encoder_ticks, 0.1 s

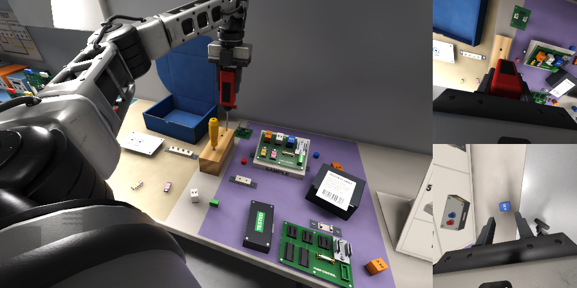R joints 54 32 -54 85 -133 98 84, 528 -226 906, 15 -13 -98, -72 -70 -2, 43. L joints 97 58 -84 62 -92 103 33, 504 465 1089, -1 0 -100, 48 -88 0, 42. Torso joints 461. Base. Head 48 40. Camera 97 64 1344, 51 57 -64, 75 -67 0
2659,2417,1439,3014,533,3165,3000,43,3153,2709,1090,2754,1001,3215,2422,42,461,0,0,2048,2597,2503

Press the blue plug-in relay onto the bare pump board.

2665,2414,1439,2993,526,3170,3015,43,3149,2708,1088,2708,988,3203,2368,32,461,0,0,2048,2597,2503
